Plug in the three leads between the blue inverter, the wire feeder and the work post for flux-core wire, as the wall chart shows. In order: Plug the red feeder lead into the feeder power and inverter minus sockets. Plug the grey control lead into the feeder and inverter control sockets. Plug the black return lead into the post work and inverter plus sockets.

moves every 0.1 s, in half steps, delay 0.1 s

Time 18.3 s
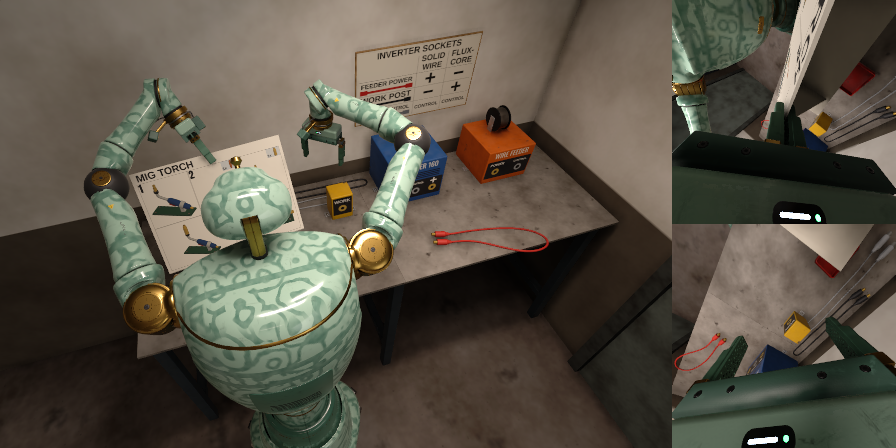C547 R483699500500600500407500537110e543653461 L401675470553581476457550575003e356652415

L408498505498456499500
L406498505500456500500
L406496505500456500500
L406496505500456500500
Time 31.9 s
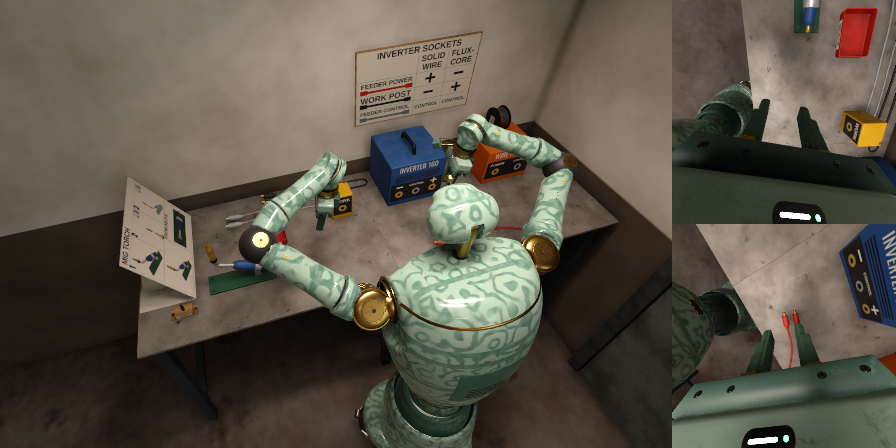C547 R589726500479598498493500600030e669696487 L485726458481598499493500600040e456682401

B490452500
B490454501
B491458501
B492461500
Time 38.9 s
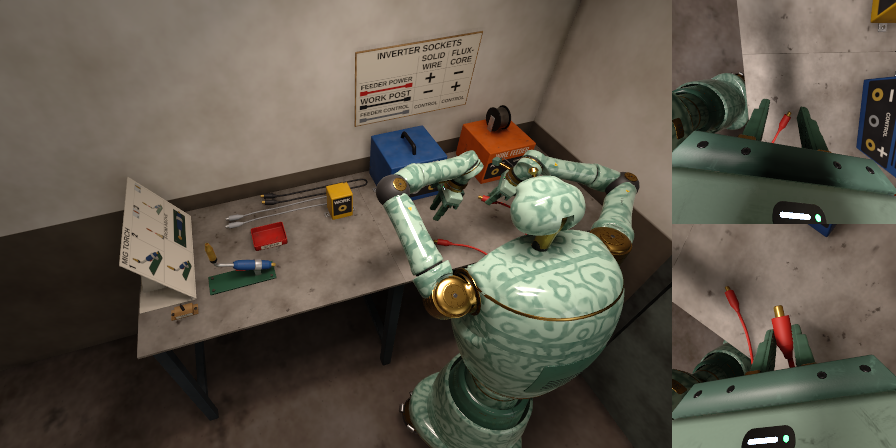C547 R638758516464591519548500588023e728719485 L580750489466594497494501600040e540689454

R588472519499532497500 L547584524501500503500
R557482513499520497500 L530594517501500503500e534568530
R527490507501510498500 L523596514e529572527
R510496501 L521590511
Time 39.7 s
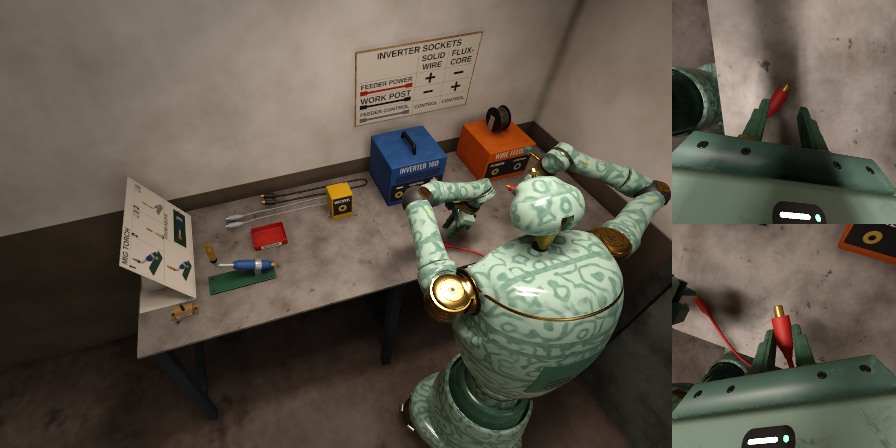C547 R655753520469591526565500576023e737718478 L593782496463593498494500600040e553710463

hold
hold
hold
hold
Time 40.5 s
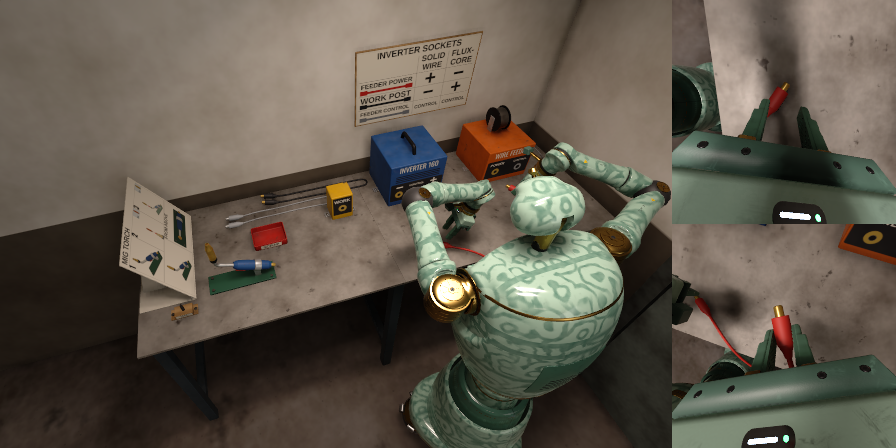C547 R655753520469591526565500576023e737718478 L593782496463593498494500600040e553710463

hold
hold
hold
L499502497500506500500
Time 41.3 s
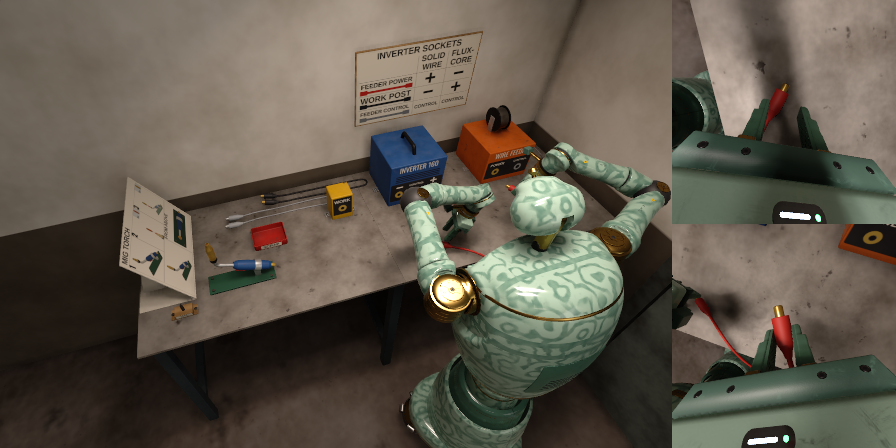C547 R655753520469591526565500576023e737718478 L592785495463593504512500599040e551709463

L495516490500534500500
L497522491500526500500
L497530495500516500500
L499536497500508500500
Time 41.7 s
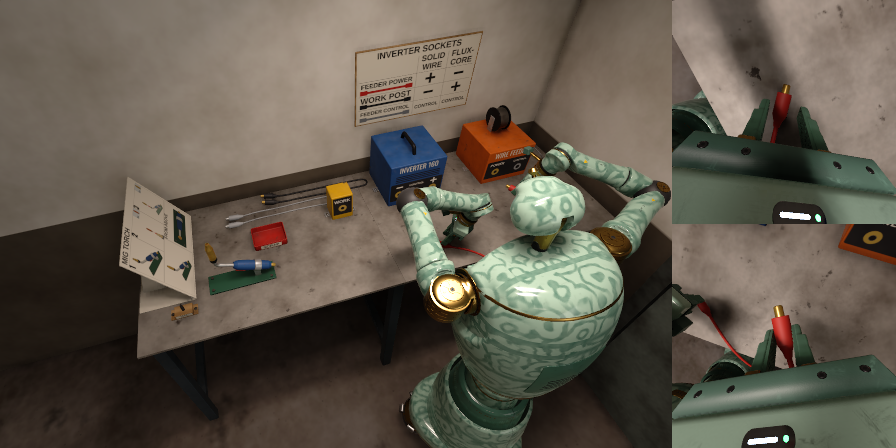C547 R655753520469591526565500576023e737718478 L591790493464593512531500595040e549711463

L499536497
L501530498
L501522498
L501512498
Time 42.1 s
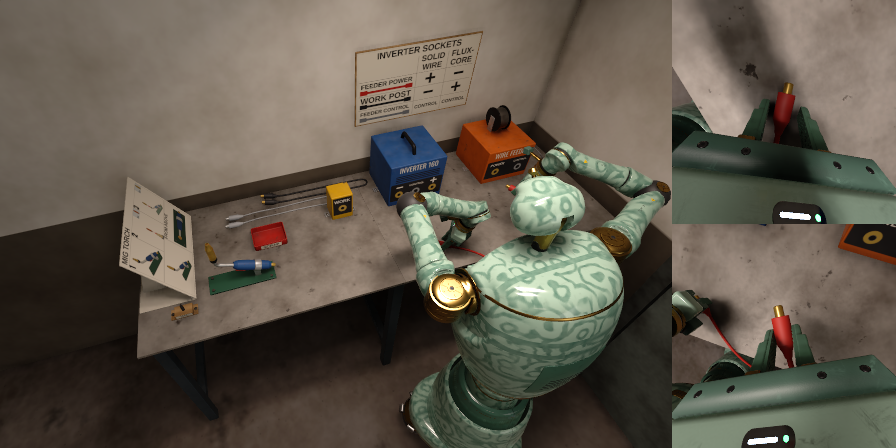C547 R655753520469591526565500576023e737718478 L591796493464593512532500595040e550715463

hold
L500500500
L500500500500500500460
hold
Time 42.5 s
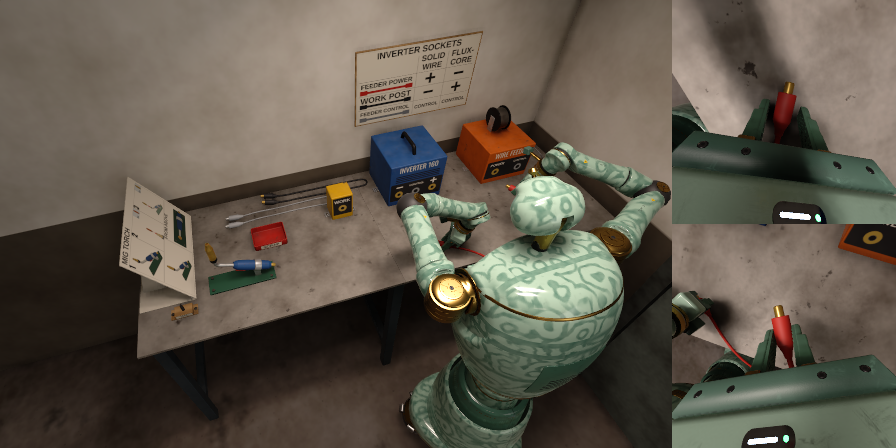C547 R655753520469591526565500576023e737718478 L591797493464593512532500595036e550716463

hold
hold
hold
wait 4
L500490500e494500498
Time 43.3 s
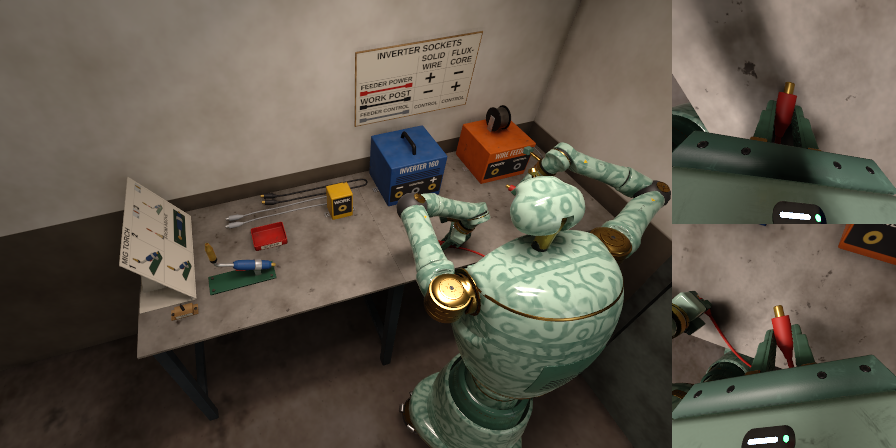C547 R655753520469591526565500576023e737718478 L591797493464593512532500595023e550716463

L498476499
L496456499
R501496498 L494438498502502501500
R500490500500502500500 L486416497500506500500
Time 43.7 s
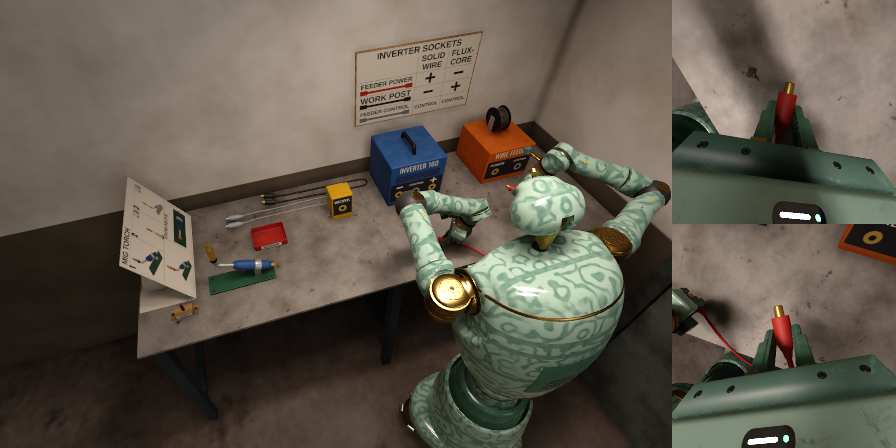C547 R655753520469591526565500576023e737718478 L590789493464593513533500594023e548710462

R497482501500506500500 L476400496500508500500
R497466501500512500500 L464388494500512500500
R497454503498516499500 L454382493498514499500
R496444505499520497500 L442386491498518499500e437430449
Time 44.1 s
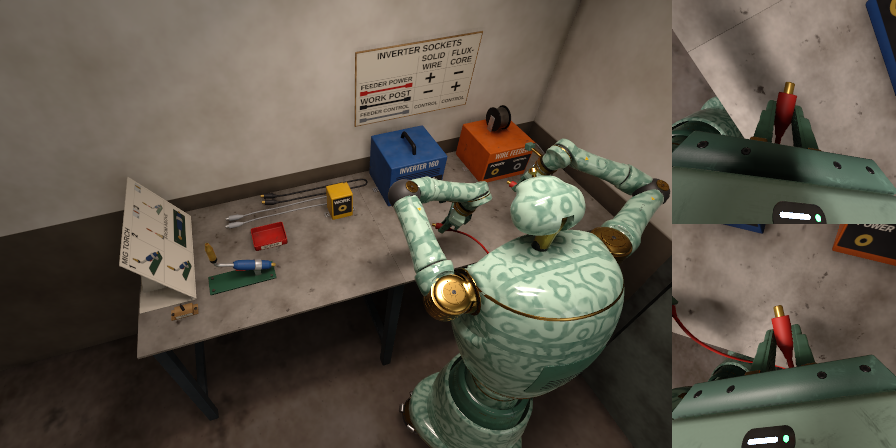C547 R655746521471591528571501570023e735716479 L583765492466593516541499591023e539693456

R496438507501522498500 L429394491500524500500
R496436507500522500500 L417402491499528502500
R496436507500522500500 L411406489499530502500
R497438508501522498500 L410408486500530500500
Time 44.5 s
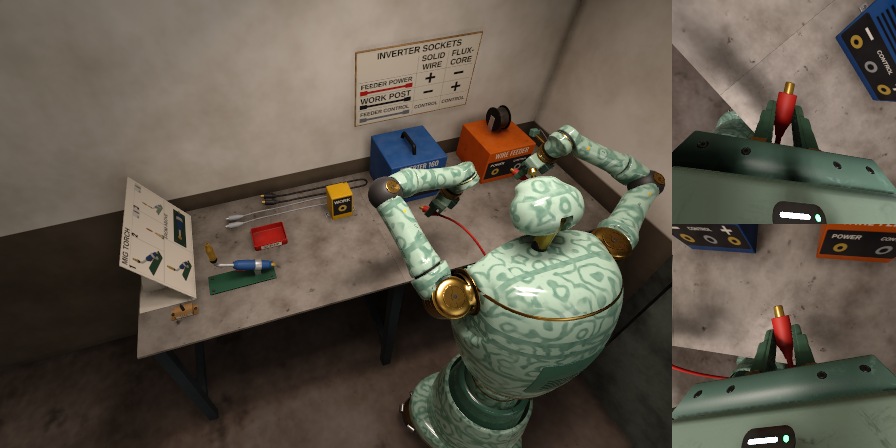C547 R654733523477591533582500557023e730710484 L567744490470593523559499581023e522681440

R496438507501522498500 L405408487500530500500
R496436507500522500500 L405408487497532501500
R498438506500522500500 L407410488497532501500
R498440506500520500500 L413412488499530502500
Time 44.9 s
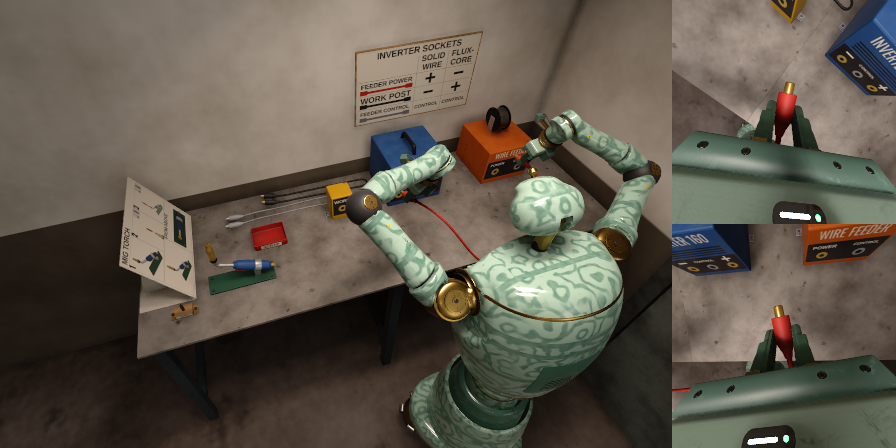C547 R653720525483592536590500543023e724702486 L547725487476593529576499565023e509676420

R496446505500518500500 L420420488499526502500
R499460504501514498500 L440440490499520502500
R499474502501510498500 L460460495500514500500
R502488501 L482480498
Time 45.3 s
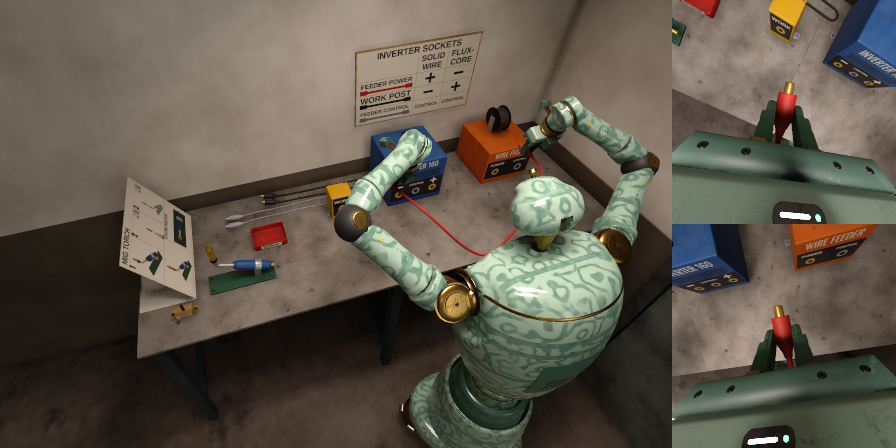C547 R652711526487592538595500532023e720695487 L534711485481593532586499552023e504675409

hold
R500498500
hold
hold
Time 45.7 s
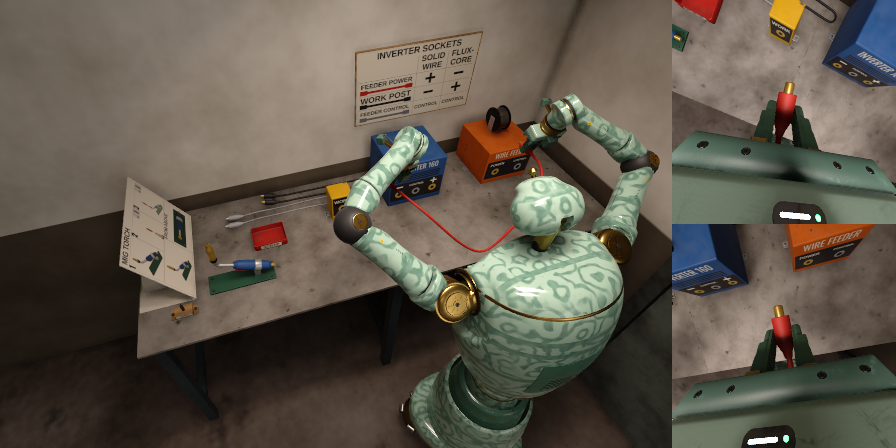C547 R652710526487592538595500532023e720695487 L533711485481593532586500551023e504675409

hold
hold
hold
hold
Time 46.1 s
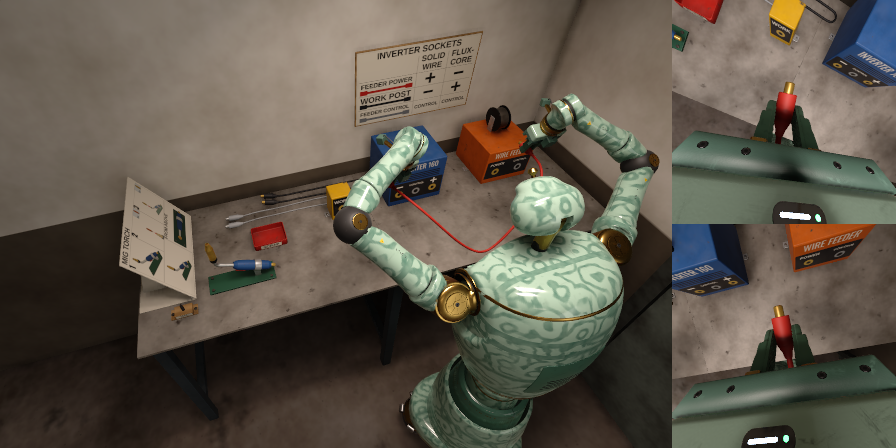C547 R652710526487592538595500532023e720695487 L533711485481593532586500551023e504675409

hold
hold
hold
B503497500
B507495500
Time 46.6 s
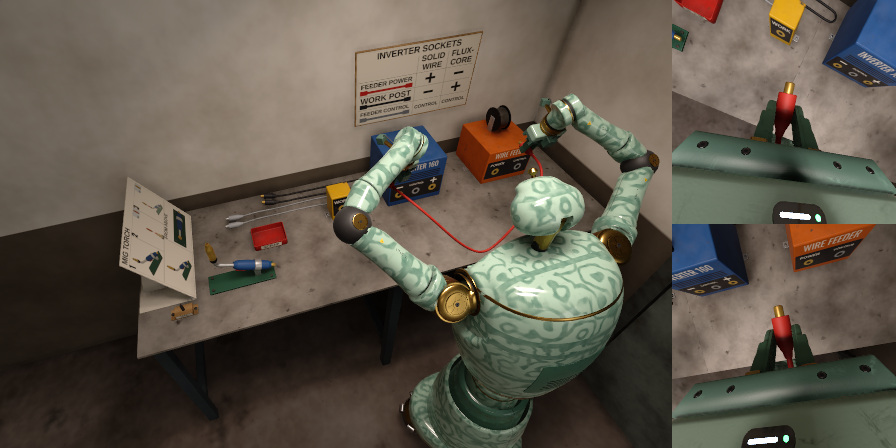C547 R652710526487592538595500532023e720695488 L533711485481593532586499551023e504675410

B511492500
B514490500
B517488500
B519486500
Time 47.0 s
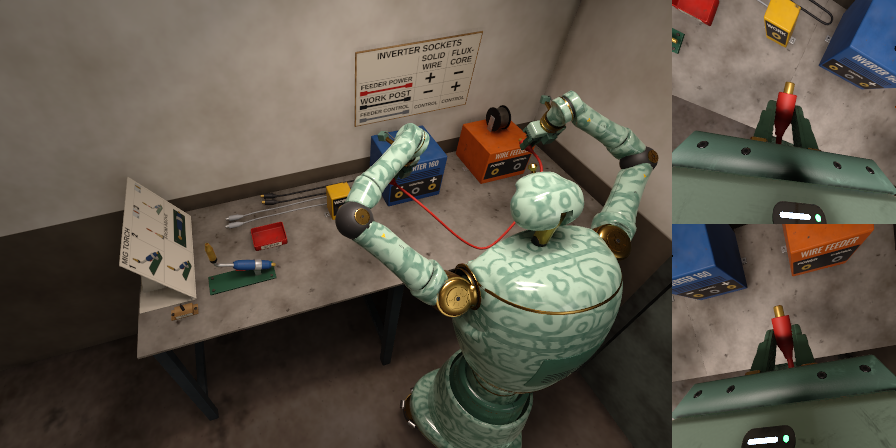C547 R654711532487592538595500532023e722695495 L535711492481593532586500551023e506675417

B521484500
B523482500
B524482500
B524482500
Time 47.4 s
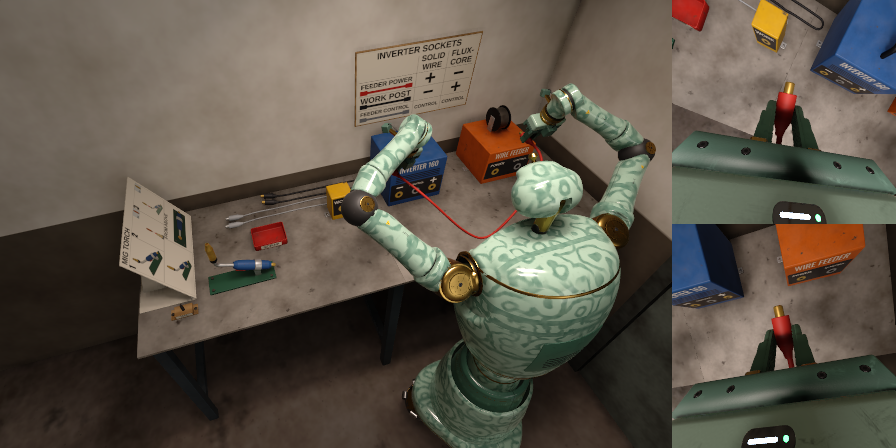C547 R658710543487592538595500532023e726695506 L539711503481593532586499551023e510675428

B524482500
B524483500
B522484500
B520485500
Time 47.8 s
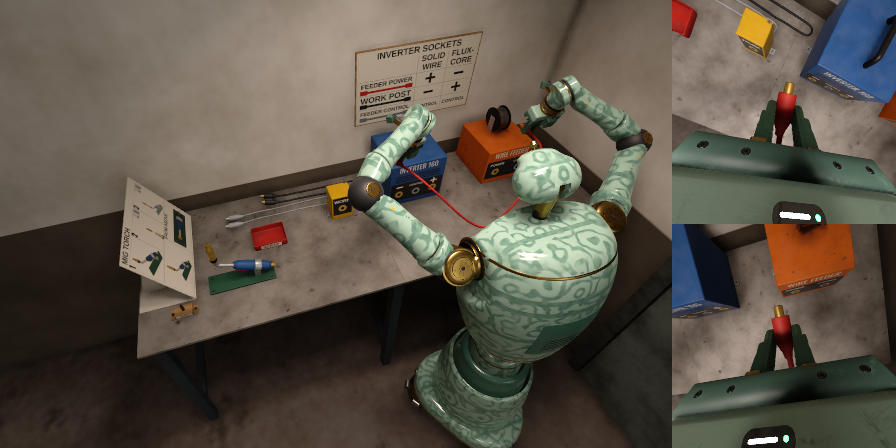C547 R662711556487592538595500532023e730695518 L543711515481593532586500551023e514675440

B518487500
R501498496 B514489500
B511492500
B507494500
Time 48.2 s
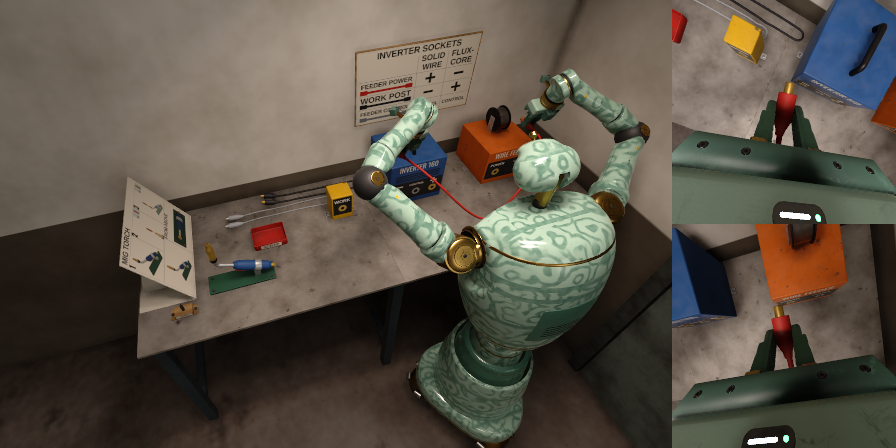C547 R665711564487592538595500532023e732695526 L546711524481593532586500551023e517675448

B503497500
hold
hold
hold
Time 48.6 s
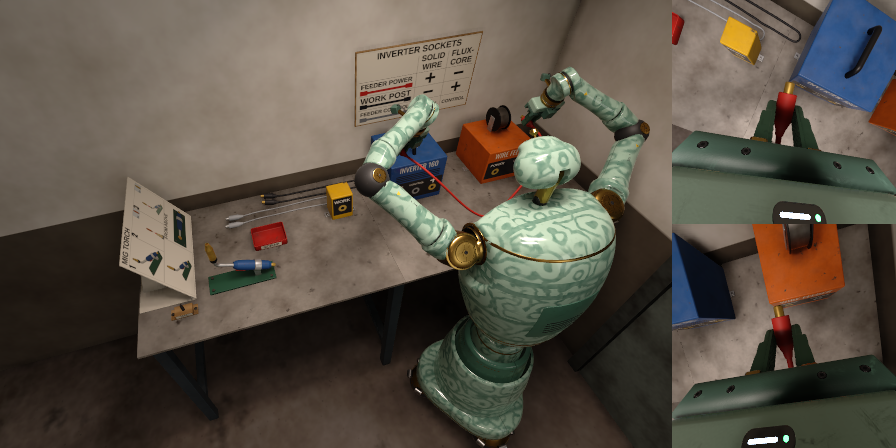C547 R665710565487592538595500532023e733695527 L546711525481593532586500551023e517675449

hold
hold
hold
hold
